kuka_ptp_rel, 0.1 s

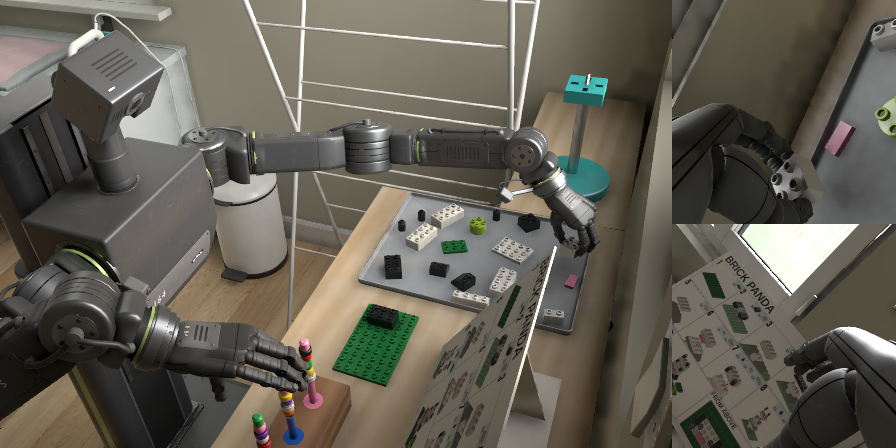R joints 148 78 -111 115 101 -62 17, 470 -281 286, 31 14 -94, 85 40 34, 81, tips 13 -10 103, 18 89 104, 3 90 105, -11 90 102, -24 88 86. L joints 86 31 -68 32 82 -56 -34, 746 345 54, 14 14 -98, -89 45 -7, 26, tips 13 -19 104, 20 -58 105, 6 -59 105, -8 -34 50, -18 -33 45. Torso joints 506. Base. Camera 771 -652 854, -36 70 -61, 91 40 -8

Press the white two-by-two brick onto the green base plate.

L: PTP_REL {A1 0.00, A2 0.02, A3 0.00, A4 0.05, A5 -0.02, A6 0.00, A7 0.03}
L: GRIP(11.8)
